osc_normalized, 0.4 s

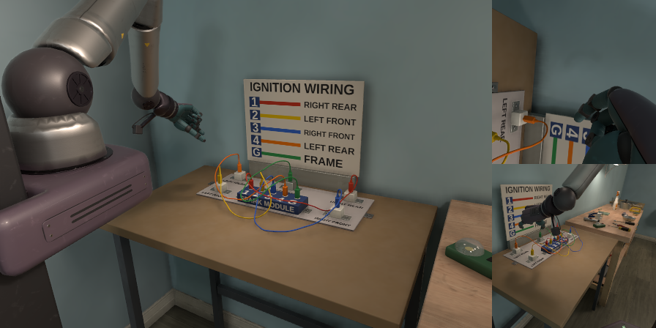R 666 152 209, 40 -60 -69, 83 55 1, 49, tips 15 3 124, 15 91 125, 6 44 74, -10 40 66, -21 39 59. Base. Camera -294 -489 503, 84 43 -33, 44 -90 -5

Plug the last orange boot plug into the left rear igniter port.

[-0.270, 0.034, 0.040, 0.000, 0.000, 0.000, -0.02, 0.000, 0.000, 0.000, 0.000, 0.000, 0.000, 0.000, 0.000, 0.000, 0.000, 0.000, 0.000, 0.000, 0.000, 0.000, 0.000, 0.000, 0.000]
